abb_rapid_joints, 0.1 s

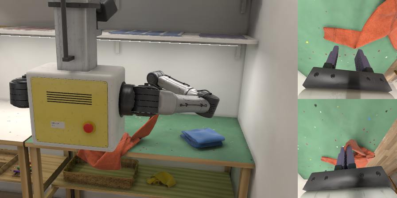R joints 71 43 -67 105 79 -102 128, 519 -216 942, 0 0 -100, -94 -34 0, 3. L joints 84 14 -94 75 86 -83 -42, 590 28 881, 0 0 -100, -97 23 0, 47. Torso joints 358. Base. Camera -984 -388 1456, 95 13 -29, 14 -99 3
T_ROB_R: MoveAbsJ [71.0,43.0,-67.4,104.6,78.6,-102.4,127.6], vmax, fine, tool0;
T_ROB_R: g_MoveTo 3.3;
T_ROB_L: MoveAbsJ [83.9,14.4,-93.9,75.4,85.7,-83.4,-41.7], vmax, fine, tool0;
T_ROB_L: g_MoveTo 47.0;
Set_torso [357.8];
Set_base [0.0,0.0,0.0];

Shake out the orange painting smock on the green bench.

T_ROB_R: MoveAbsJ [70.9,43.1,-67.4,104.6,78.5,-102.4,127.4], vmax, fine, tool0;
T_ROB_R: g_MoveTo 0.0;
T_ROB_L: MoveAbsJ [83.2,13.2,-94.0,72.8,85.4,-82.8,-43.5], vmax, fine, tool0;
Set_base [0.0,0.2,0.0];
